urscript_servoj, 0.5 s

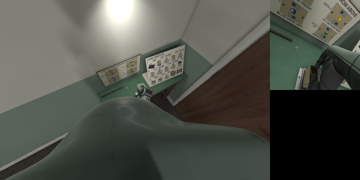R joints 31 -6 100 21 -61 -35, 502 -157 73, 3 0 -100, 100 -1 3, 8, tips 22 37 128, 24 74 130, 8 53 80, -13 50 71. Torso joints 805. Camera 91 -14 965, 44 -10 -89, -22 -98 0
servoj([0.5379, -0.0996, 1.7434, 0.3666, -1.0635, -0.6090])
rq_move(238)
set_thumb([0.022, 0.037, 0.128])
set_index([0.024, 0.074, 0.130])
set_middle([0.008, 0.053, 0.080])
set_ring([-0.013, 0.050, 0.071])
set_torso([0.805])

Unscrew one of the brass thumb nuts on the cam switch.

servoj([0.6409, 0.0837, 1.5386, 0.6469, -1.4321, -1.3108])
rq_move(255)
set_thumb([0.022, 0.042, 0.127])
set_index([0.025, 0.066, 0.128])
set_middle([0.008, 0.054, 0.078])
set_ring([-0.013, 0.051, 0.069])
